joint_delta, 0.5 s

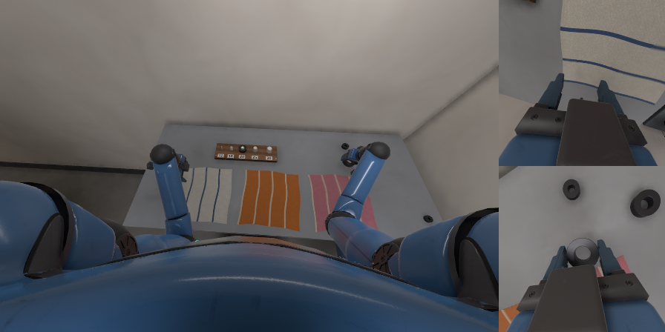R joints 31 19 88 6 -83 -14, 571 -484 866, 41 -12 -91, -29 -96 0, 58. L joints 18 0 121 0 -109 -108, 439 328 893, 20 6 -98, -98 1 -20, 66. Torso joints 677. Base. Camera 97 2 1586, 49 3 -87, 6 -100 0

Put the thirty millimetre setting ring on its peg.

R369461584482458535490 L501499501501500499500 B500500500
